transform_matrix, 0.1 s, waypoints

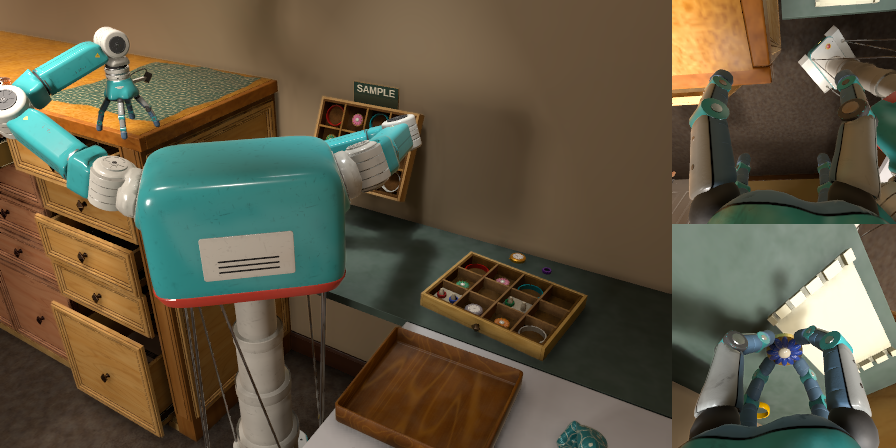R 415 -180 100, -1 0 -100, 61 79 0, 33, tips 0 -23 124, 24 0 123, 0 24 123, -23 0 123. L 386 288 462, 0 0 -100, 0 -100 0, 126, tips 0 73 123, 73 0 123, 0 -73 123, -73 0 123. Base. Camera -1190 -31 1021, 86 -12 -50, -15 -99 -2
right matrix: -0.792 0.610 -0.005 0.415 0.610 0.792 0.003 -0.180 0.006 -0.001 -1.000 0.100; gripper: 0.033; thumb: 0.000 -0.023 0.124; index: 0.024 0.000 0.123; middle: 0.000 0.024 0.123; ring: -0.023 0.000 0.123
left matrix: 1.000 0.001 -0.001 0.386 0.001 -1.000 -0.001 0.288 -0.001 0.001 -1.000 0.462; gripper: 0.126; thumb: 0.000 0.073 0.123; index: 0.073 0.000 0.123; middle: 0.000 -0.073 0.123; ring: -0.073 0.000 0.123
base: 0.000 0.000 0.000

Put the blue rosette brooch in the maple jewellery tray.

right matrix: -0.798 0.603 -0.005 0.415 0.603 0.798 0.003 -0.179 0.006 -0.001 -1.000 0.100; gripper: 0.019; thumb: 0.000 -0.010 0.118; index: 0.008 0.000 0.116; middle: 0.000 0.008 0.116; ring: -0.009 0.000 0.117
left matrix: 1.000 0.001 -0.001 0.386 0.001 -1.000 -0.001 0.289 -0.001 0.001 -1.000 0.462
base: -0.022 0.009 -0.166
